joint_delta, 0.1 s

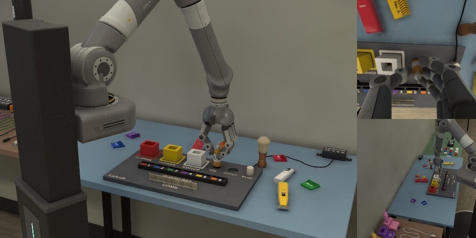R joints -4 42 -14 118 20 25 28, 517 -70 85, 1 0 -100, 42 -91 1, 23, tips 0 -23 175, 30 14 177, 0 24 179, -30 16 177. Torso joints 865. Base. Camera -548 -1114 732, 61 72 -33, 77 -64 0

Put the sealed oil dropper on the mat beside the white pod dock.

R496499505517518455510485t500505498i500500500m500492498r500501500 B500500500
